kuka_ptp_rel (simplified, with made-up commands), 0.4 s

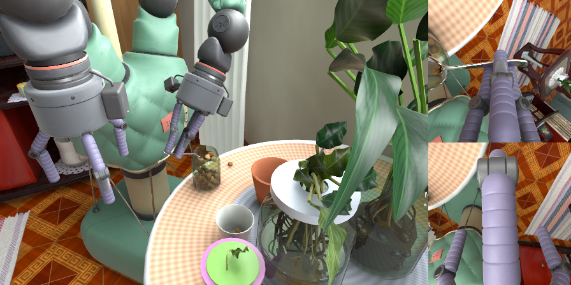R joints 34 -2 15 114 -24 44 -18, 339 -440 192, 0 0 -100, 0 -100 0, 102. L joints -38 47 10 101 40 30 9, 352 -265 131, -23 -54 -81, 15 -84 52, 14. Torso joints 45. Camera 629 -642 451, -38 74 -55, 90 43 -3

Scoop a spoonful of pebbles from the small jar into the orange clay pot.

R: PTP_REL {A1 -0.07, A2 -0.01, A3 0.01, A4 0.01, A5 -0.05, A6 0.02, A7 0.10}
R: GRIP(102.0)
L: PTP_REL {A1 -3.22, A2 1.87, A3 -1.83, A4 -1.05, A5 -13.43, A6 -0.30, A7 15.41}
L: GRIP(0.0)
